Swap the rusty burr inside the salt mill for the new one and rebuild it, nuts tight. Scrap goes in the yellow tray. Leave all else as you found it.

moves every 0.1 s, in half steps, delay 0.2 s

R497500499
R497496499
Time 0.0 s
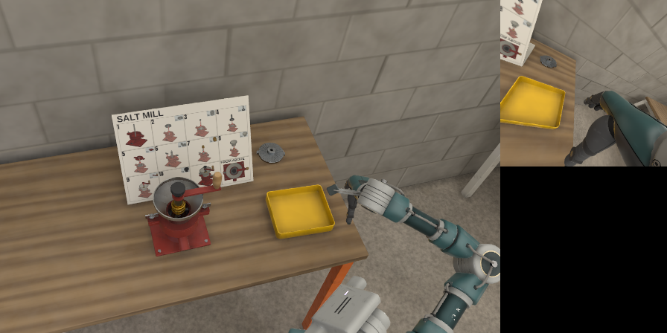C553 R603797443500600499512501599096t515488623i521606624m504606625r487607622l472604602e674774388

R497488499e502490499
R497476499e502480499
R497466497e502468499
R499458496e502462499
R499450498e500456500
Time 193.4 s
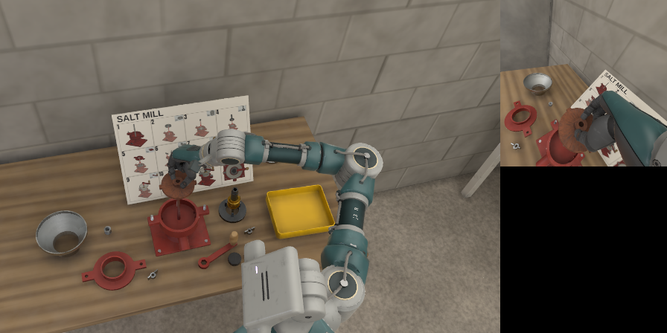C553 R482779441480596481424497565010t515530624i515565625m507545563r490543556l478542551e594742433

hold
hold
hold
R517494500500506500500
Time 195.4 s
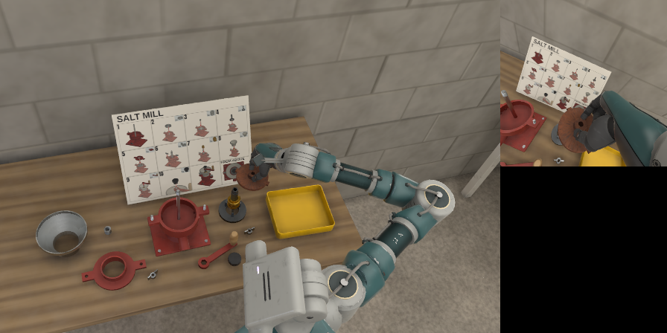C553 R535781453471596496477498597010t516530624i515565625m507545563r490543556l478542551e634744409

R560548509502520499500
R558554507500520500500
R558554507500520500500e526502465
R556554508500518500500e520504472
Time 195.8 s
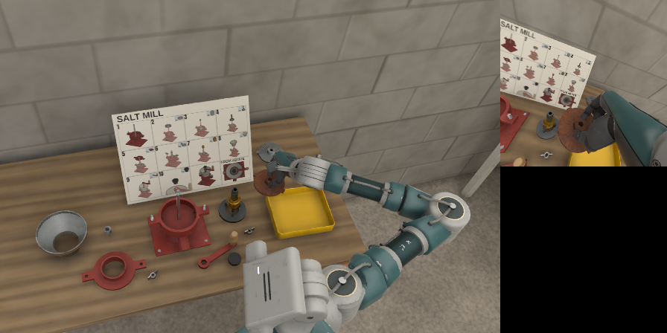C553 R548791456471596500491497600010t516530624i515565625m507545563r490543556l478542551e641744400

R554554509500518500500
R556554508502520499500t503537483
R555554506501520497500
R556554508500520500500
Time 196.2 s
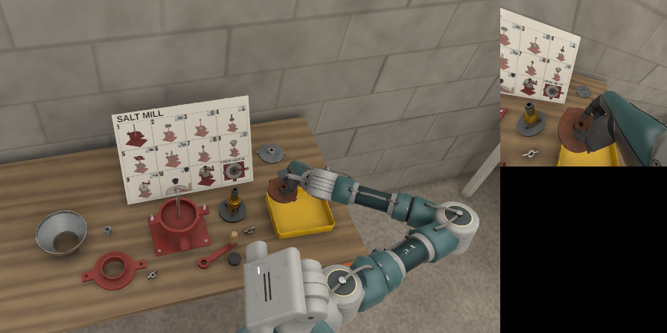C553 R559804458471596504505498600010t516530624i515565625m507545563r490543556l478542551e645744394

R556554508500518500500
R553552507500518500500
R549546506500516500500
R540538505502514499500
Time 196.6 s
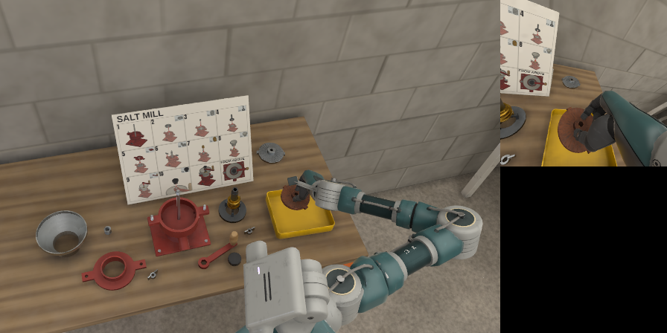C553 R571816461472596508519497598010t516530624i515565625m507545563r490543556l478542551e647743391

R530530502501512497500
R517524500
R506518498500502500500
hold
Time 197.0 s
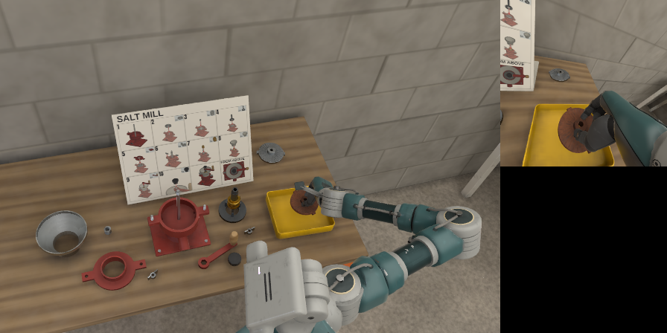C553 R579825462474596511528497596010t516530624i515565625m507545563r490543556l478542551e647743391

R499500496
hold
hold
hold
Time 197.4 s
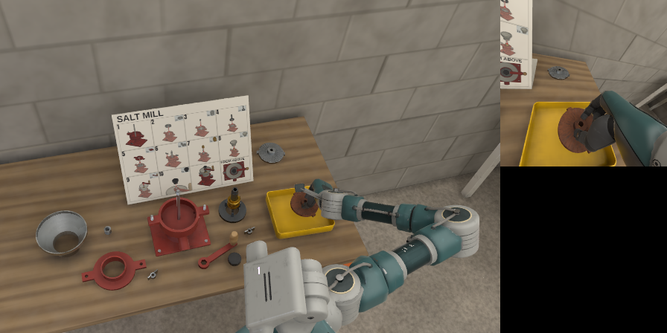C553 R579827462474596510528497596010t516530624i515565625m507545563r490543556l478542551e647743392

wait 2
R499512498
R499530498
R499544498
R500542500
